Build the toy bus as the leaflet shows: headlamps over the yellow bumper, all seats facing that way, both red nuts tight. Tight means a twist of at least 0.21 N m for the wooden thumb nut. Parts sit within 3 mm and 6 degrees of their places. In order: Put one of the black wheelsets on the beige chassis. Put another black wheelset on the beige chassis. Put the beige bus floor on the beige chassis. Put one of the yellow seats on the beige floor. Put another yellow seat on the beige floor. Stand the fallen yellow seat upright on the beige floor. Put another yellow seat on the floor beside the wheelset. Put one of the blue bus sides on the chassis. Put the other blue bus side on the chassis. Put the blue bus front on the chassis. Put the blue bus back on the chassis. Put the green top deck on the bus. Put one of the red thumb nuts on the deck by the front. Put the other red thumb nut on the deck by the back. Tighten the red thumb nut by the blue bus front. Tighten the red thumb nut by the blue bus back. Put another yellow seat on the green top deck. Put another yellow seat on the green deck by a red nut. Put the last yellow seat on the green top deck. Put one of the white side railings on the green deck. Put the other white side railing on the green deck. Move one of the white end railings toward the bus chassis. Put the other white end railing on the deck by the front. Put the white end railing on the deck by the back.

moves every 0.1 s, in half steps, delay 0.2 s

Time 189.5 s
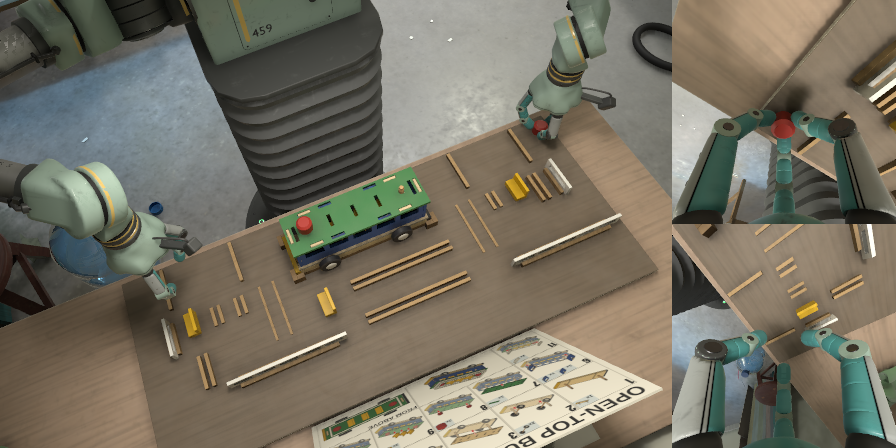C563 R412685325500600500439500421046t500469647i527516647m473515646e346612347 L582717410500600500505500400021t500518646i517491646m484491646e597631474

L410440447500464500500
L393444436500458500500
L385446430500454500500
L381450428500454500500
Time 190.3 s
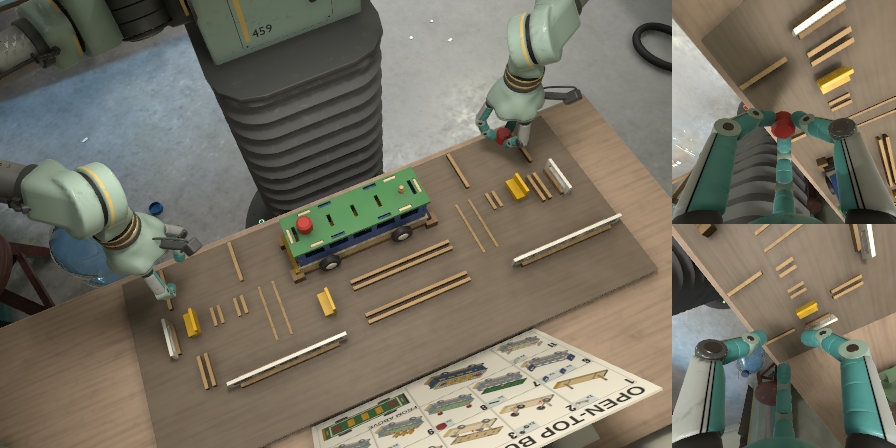C563 R412685325500600500439500421046t500469647i527516647m473515646e346612347 L557702394501600500539500408021t500518646i517491646m484491646e599628448

L380452430499452502500
L380454430500452500500
L380454430500452500500
L383458432500452503500
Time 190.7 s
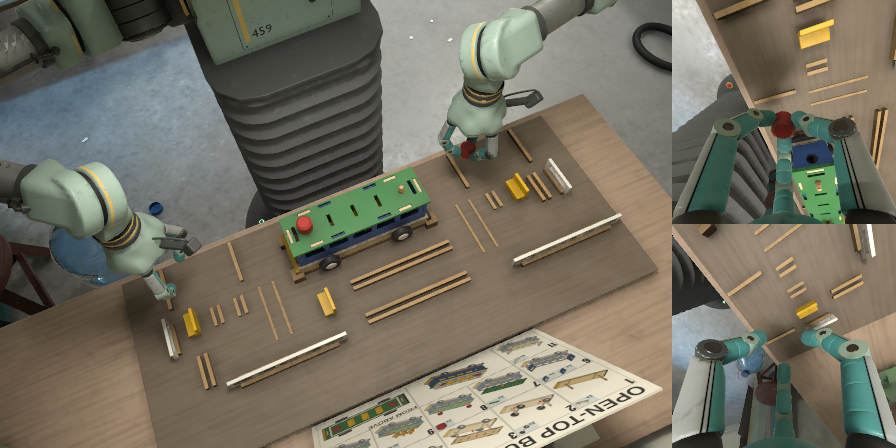C563 R412685325500600500439500421046t500469647i527516647m473515646e346611347 L538695382500600500562500421021t500518646i517491646m484491646e594627424

L388464436499454502500
L404476445499460502500
L421490455500468500500
L449504471499480502500
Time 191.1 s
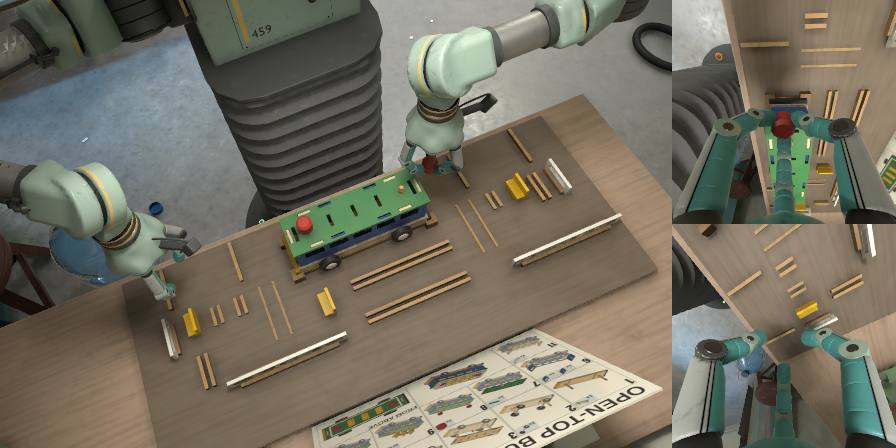C563 R412685325500600500439500421046t500469647i527516647m473515646e346612347 L520688371500600500580500440021t500518646i517491646m484491646e582626403

L472512484499488502500
L491512496
L497506500
hold
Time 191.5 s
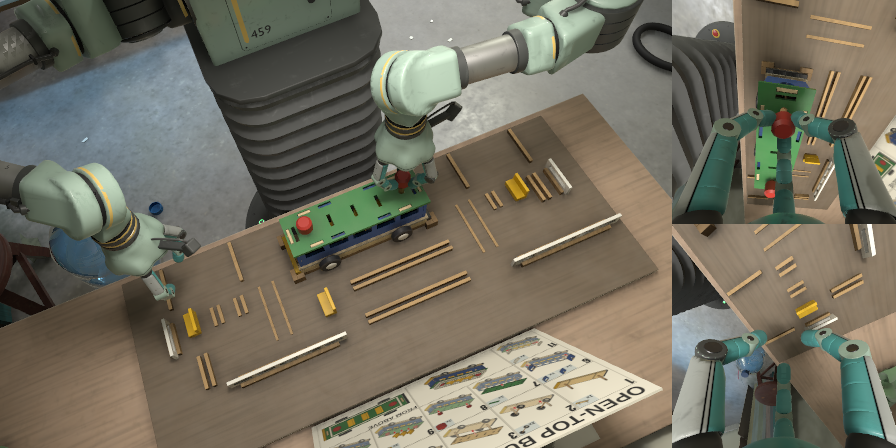C563 R411685325500600500439500421046t500469647i527516647m473515646e346612347 L509688365500600500587500451021t500518646i517491646m484491646e574628392

hold
L500498503
hold
hold
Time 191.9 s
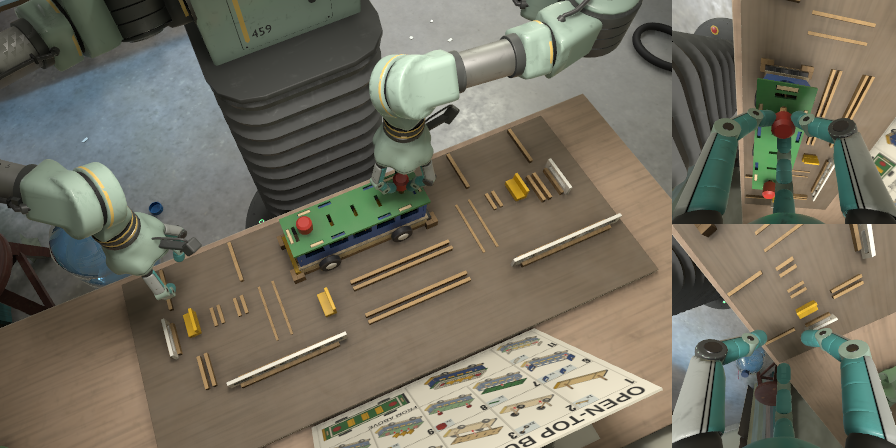C563 R412685325500600500439500421046t500469647i527516647m473515646e346612347 L509689365500600500588500452021t500518646i517491646m484491646e574629392

Lm513506494
L504498505
L504498505
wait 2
L503498502
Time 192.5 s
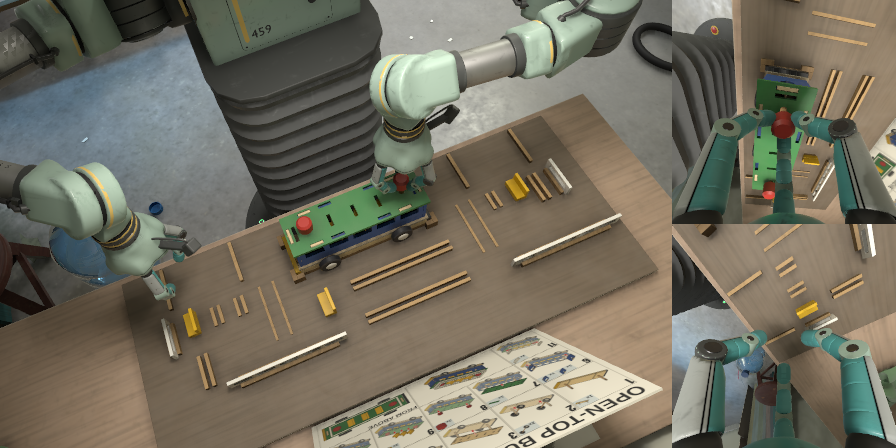C563 R412685325500600500439500421046t500469647i527516647m473515646e346612347 L509689365500600500588500452021t500518646i517491646m484491646e574629392

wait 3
L500506503
L502514504
L502516504501500498500
L502514504
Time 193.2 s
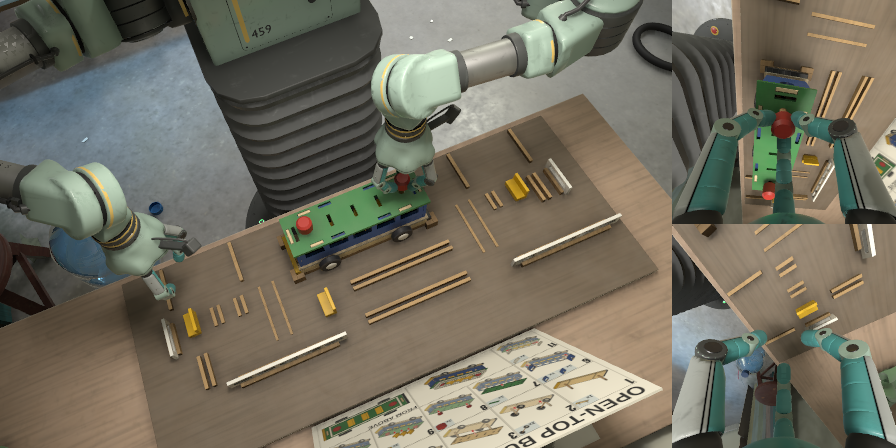C563 R412685325500600500439500421046t500469647i527516647m473515646e346612347 L510689365500600500588500452021t500518646i517491646m484491646e574629393

L502510501
L500508503
L500508503
L500508503
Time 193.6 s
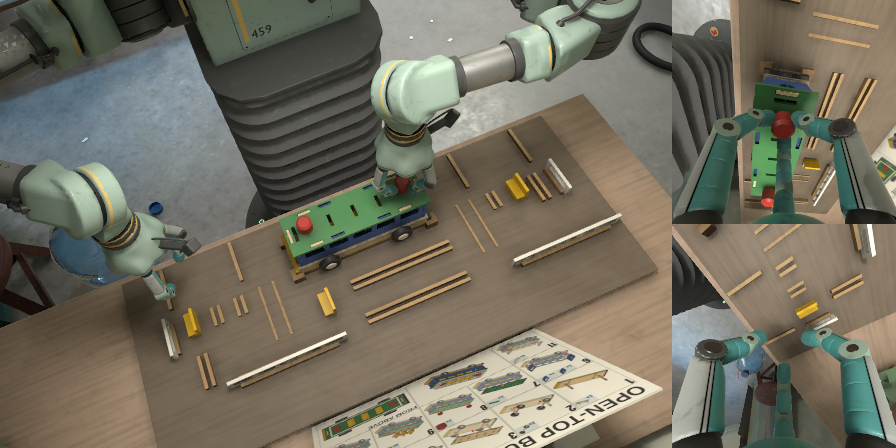C563 R412685325500600500439500421046t500469647i527516647m473515646e346612347 L510692365500600501588500452021t500518646i517491646m484491646e574630392

hold
hold
hold
R516496509
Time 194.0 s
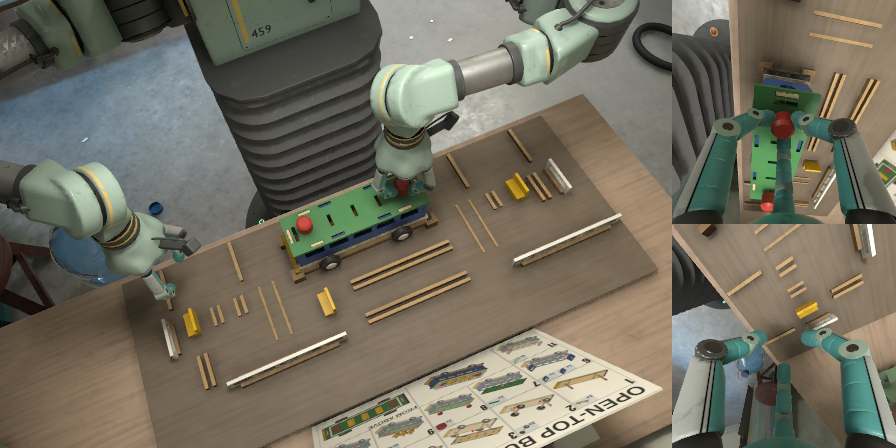C563 R412685325500600500439500421046t500469647i527516647m473515646e346612347 L510693365500600501588500452021t500518646i517490646m484490646e574631392

R535496517
R570496530
R599498542
R620498550
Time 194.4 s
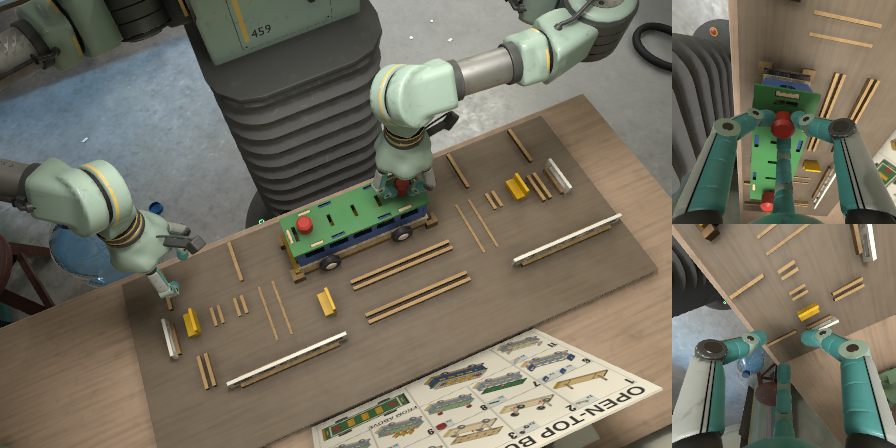C563 R414685326500600500439500421046t500469647i527516647m473515646e348611346 L510693365500600501588500452021t500518646i517490646m484490646e574631392

R629498555
R632498557
R634498559
R634498559
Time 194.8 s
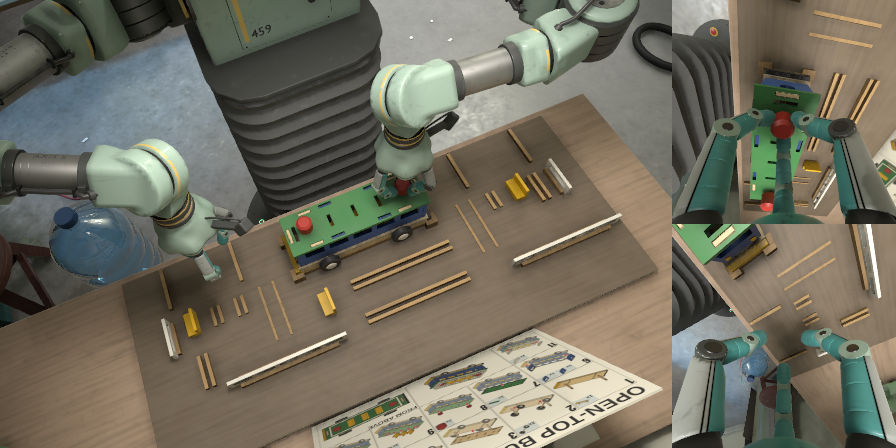C563 R435685334500600500439500421046t500469647i527516647m473515646e367608334 L510693365500600501588500452021t500517646i517490646m484490646e574631392

R632498557
R622498555
R608498549501502498500
R584496538 L500500503
